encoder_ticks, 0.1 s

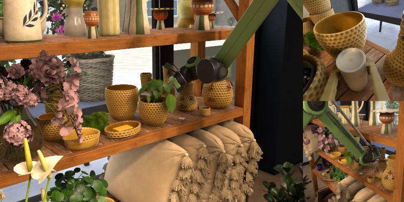R joints 5 43 140 52 63 -72, 911 109 63, 50 67 -55, 80 -59 1, 57. Torso joints 207. Camera -232 1081 450, 73 -64 -25, -66 -75 -1
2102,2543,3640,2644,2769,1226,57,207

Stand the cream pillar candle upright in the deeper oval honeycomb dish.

2108,2527,3646,2637,2752,1243,50,207
